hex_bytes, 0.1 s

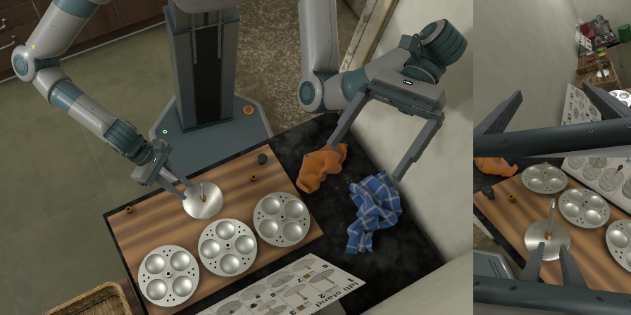R -96 1287 508, 60 75 -27, -41 0 -91, 32. L 266 755 369, -56 29 -77, -66 40 63, 128. Camera 1355, 4 90 43, 100 -4 0

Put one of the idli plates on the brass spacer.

8D58848587EB7FE81ABA7800800801800800800000
